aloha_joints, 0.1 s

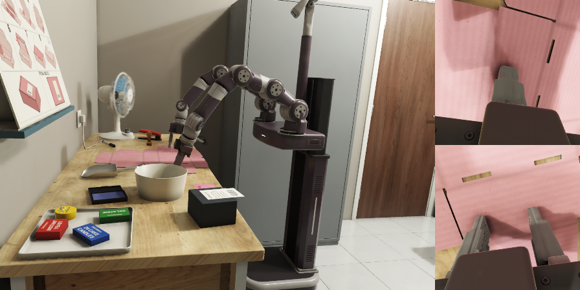R joints 2 45 20 75 19 32 -107, 567 -171 882, 16 17 -97, 99 -3 16, 49. L joints 7 55 5 84 47 30 -45, 590 175 880, 28 -33 -90, -1 -94 34, 0. Torso joints 715. Base. Camera 756 1655 1281, -22 -95 -20, -97 22 6
[0.128, 0.954, 0.087, 1.474, 0.818, 0.519, -0.784, 0.00, 0.042, 0.783, 0.357, 1.306, 0.337, 0.565, -1.866, 0.52, 0.715, 0.000, 0.000, 0.000]

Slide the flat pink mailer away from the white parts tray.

[0.132, 0.888, 0.124, 1.578, 0.782, 0.524, -0.784, 0.00, 0.044, 0.721, 0.400, 1.403, 0.328, 0.587, -1.874, 0.53, 0.715, 0.000, 0.000, 0.000]
